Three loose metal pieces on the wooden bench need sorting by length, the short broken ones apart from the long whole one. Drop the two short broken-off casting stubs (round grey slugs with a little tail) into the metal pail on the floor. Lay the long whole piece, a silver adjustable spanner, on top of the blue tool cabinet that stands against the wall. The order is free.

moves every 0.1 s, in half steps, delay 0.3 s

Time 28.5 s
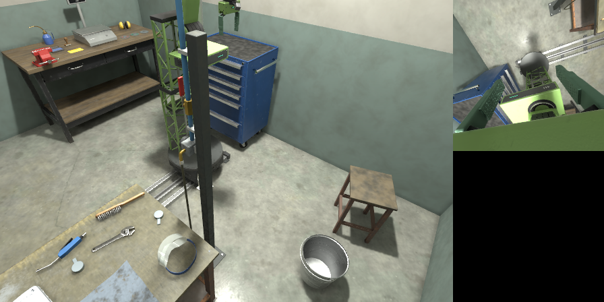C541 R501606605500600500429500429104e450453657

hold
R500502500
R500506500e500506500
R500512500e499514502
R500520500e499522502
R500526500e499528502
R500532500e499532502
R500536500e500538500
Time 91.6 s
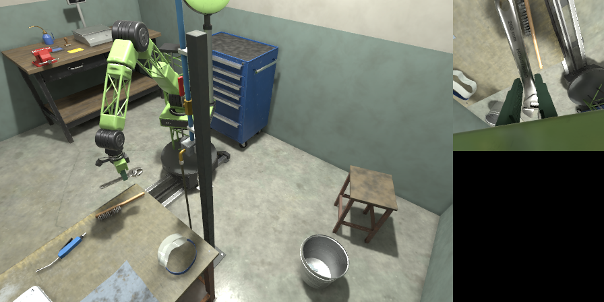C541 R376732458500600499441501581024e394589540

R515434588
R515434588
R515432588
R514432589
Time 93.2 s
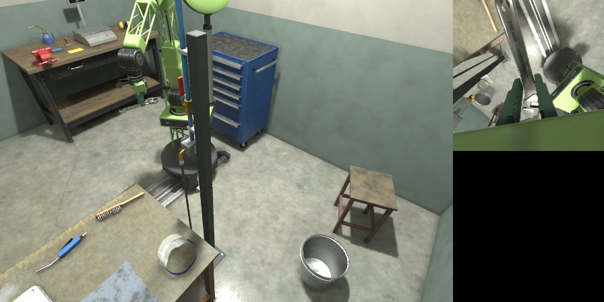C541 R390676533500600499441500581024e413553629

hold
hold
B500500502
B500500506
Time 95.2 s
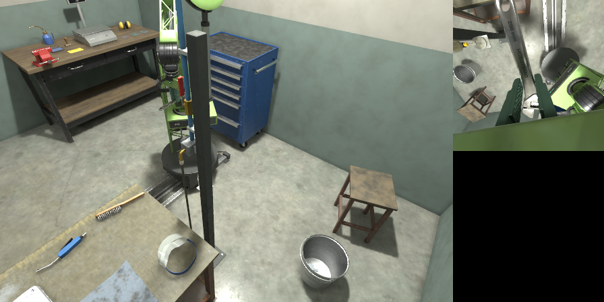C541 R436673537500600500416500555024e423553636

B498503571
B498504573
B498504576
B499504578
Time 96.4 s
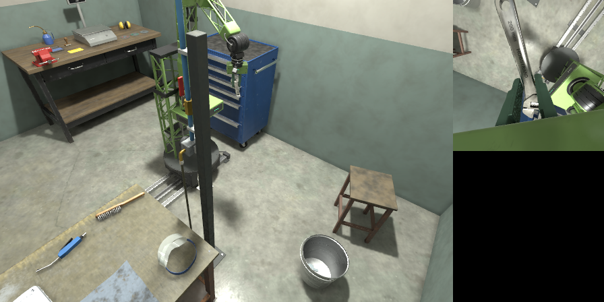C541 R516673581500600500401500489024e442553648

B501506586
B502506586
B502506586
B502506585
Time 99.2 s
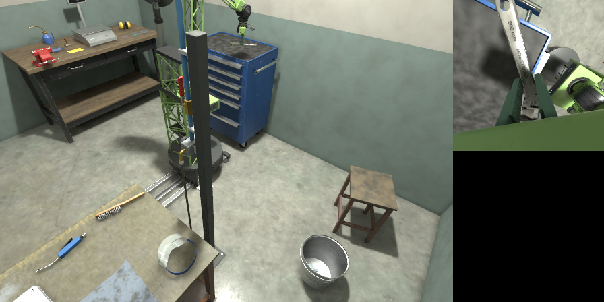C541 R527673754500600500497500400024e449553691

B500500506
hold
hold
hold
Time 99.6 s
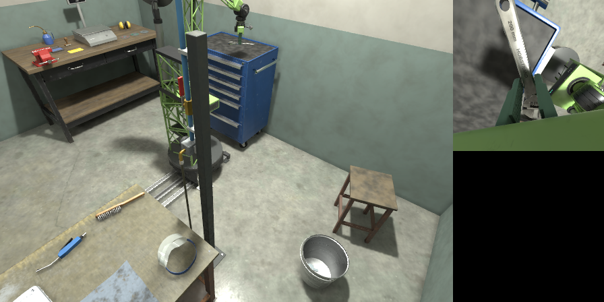C541 R524673758500600500501500400024e449553692

R504498529
R507498559
R511500583
R509502591
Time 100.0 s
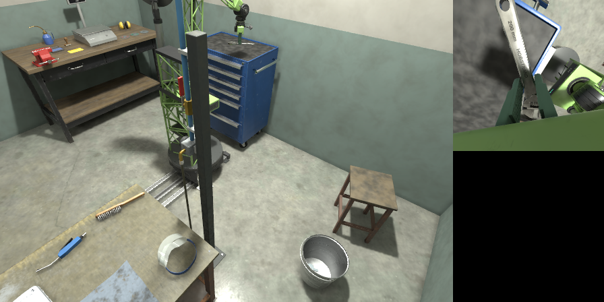C541 R524673758500600500501500400024e449553692

R511506597
R512512595
R510518589
R510522580
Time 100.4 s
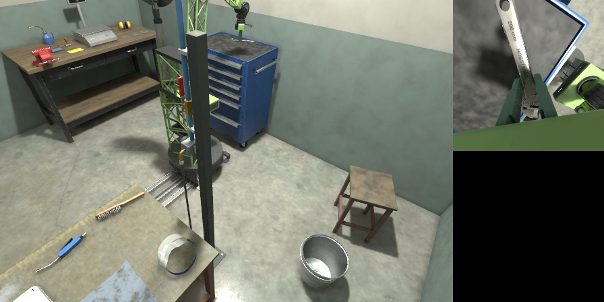C541 R527674779500600500501500400024e459554705

R509522564
R506520547
R502512528
R501502512
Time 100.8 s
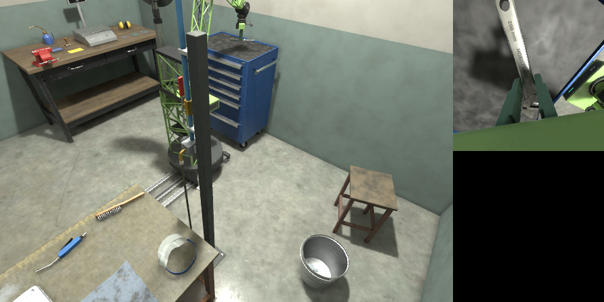C541 R529679797500600500501500400024e467558718

hold
hold
hold
R503516512
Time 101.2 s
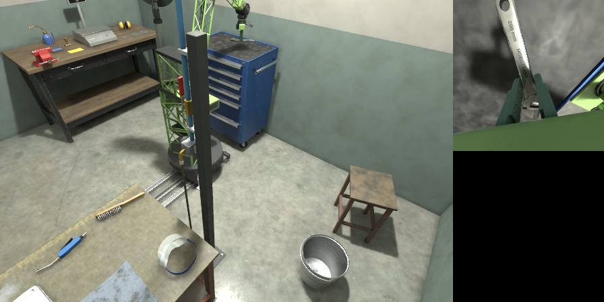C541 R529680801500600500501500400024e469558721

R504534524
R504548529498500499500
R501550521
R500552513
R501546507
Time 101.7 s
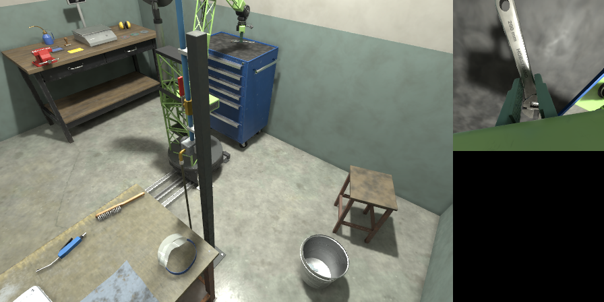C541 R530687805500600500501500400024e472560727

R501536503
R500530500
R498522499
R500514500
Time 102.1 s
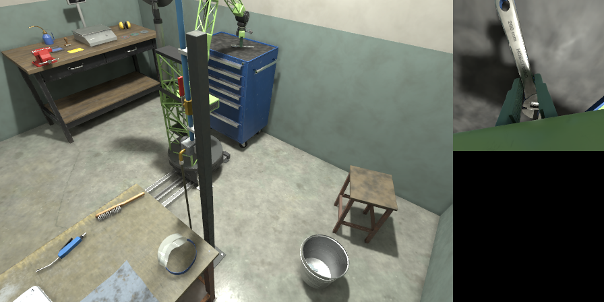C541 R530696807500600499501499400024e476563732

R500506500
hold
hold
R500502500500500500515
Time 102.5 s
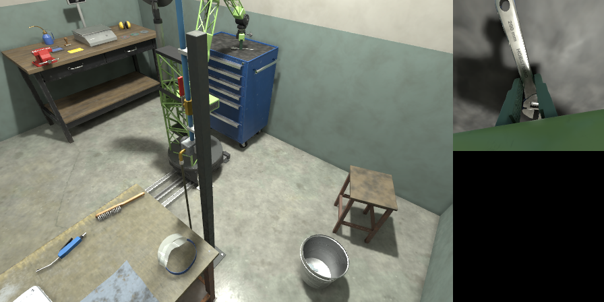C541 R530701807500600500501500400024e478564735

R500500500502500501500
R500476500
R498448499500500500540
R494422495500500500540
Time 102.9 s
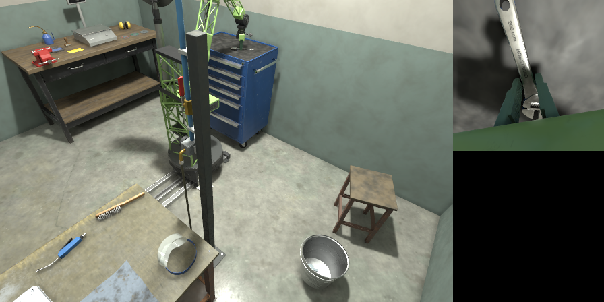C541 R530701807500600500501500400037e478564735

R487410485500500500540
R476408466500500500540
R466416452500500500531
R462426446
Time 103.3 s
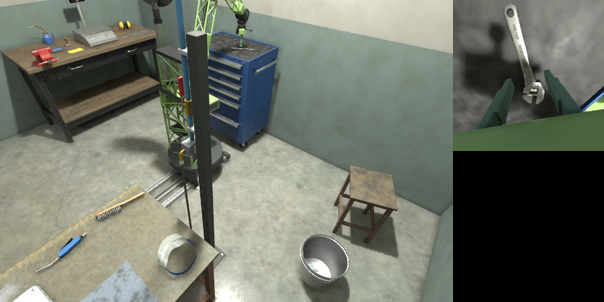C541 R529686805500600500501500400073e471560726

R460436445
R464450451
R470462461
R484480479
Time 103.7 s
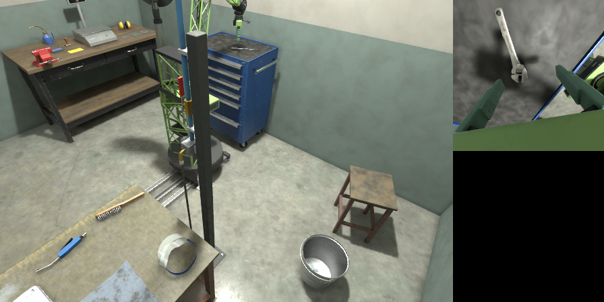C541 R521669794500600501501501400104e459555710

hold
hold
hold
hold
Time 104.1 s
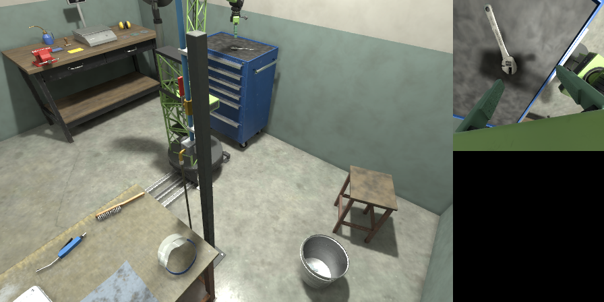C541 R516664788500600501501501400104e454554703

hold
hold
hold
hold
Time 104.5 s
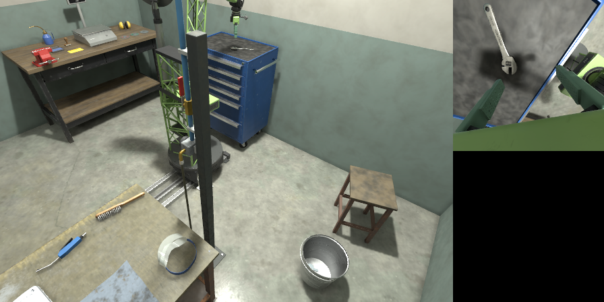C541 R517664789500600500501500400104e454554703

hold
hold
hold
hold
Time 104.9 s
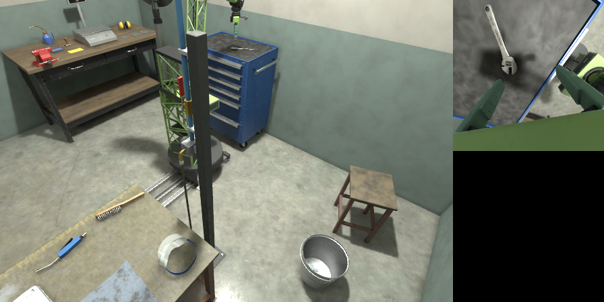C541 R517664789500600500501500400104e454554703

done
